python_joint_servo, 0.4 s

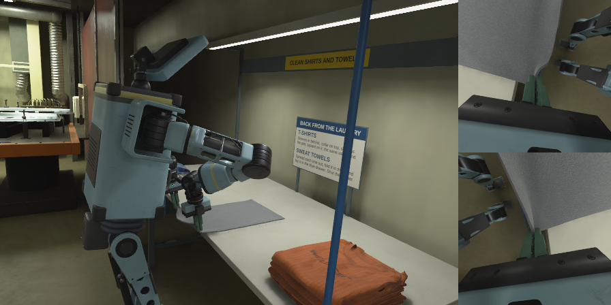R joints 85 26 -129 133 -141 74 33, 220 -120 835, 17 1 -98, 98 -1 17, 3. L joints 28 45 -69 137 -154 86 167, 217 130 842, 17 -18 -97, -98 0 -18, 3. Torso joints 516. Base. Camera -308 -1213 1404, 50 84 -20, 86 -50 6
right.servo_j([1.477, 0.447, -2.246, 2.324, -2.455, 1.286, 0.580])
right.gripper.move(0.003)
left.servo_j([0.483, 0.778, -1.210, 2.395, -2.680, 1.509, 2.916])
left.gripper.move(0.003)
torso.move(0.516)
base.move(0.000, 0.000, 0.000)

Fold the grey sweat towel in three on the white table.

right.servo_j([1.461, 0.443, -2.248, 2.337, -2.440, 1.285, 0.588])
right.gripper.move(0.000)
left.servo_j([0.439, 0.774, -1.187, 2.409, -2.670, 1.530, 2.908])
left.gripper.move(0.002)
